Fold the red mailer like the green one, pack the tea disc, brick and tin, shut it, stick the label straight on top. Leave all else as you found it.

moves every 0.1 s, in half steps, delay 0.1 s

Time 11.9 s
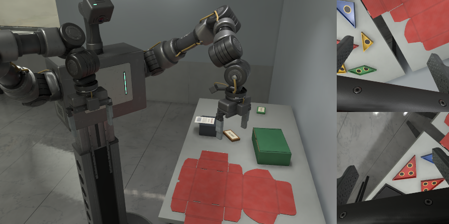C527 R437620455500600500581500559110e380544423 L552634471500600500580500559110e548552529

R498500501 B500500584
B500500582
B500500580
B500500578
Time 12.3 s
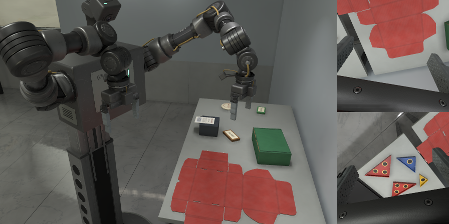C527 R460620463500600500564500577110e412544418 L567634507500600500563500577110e549552562

B500500574
B500500569
R497500499 B500500564
L496498497 B500500559
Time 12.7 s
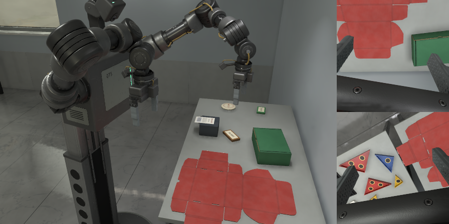C527 R477620474500600500546500589110e441544420 L573634540500600500545500589110e543552591

B500500554
B500500549
L499500498 B500500543
B500500536
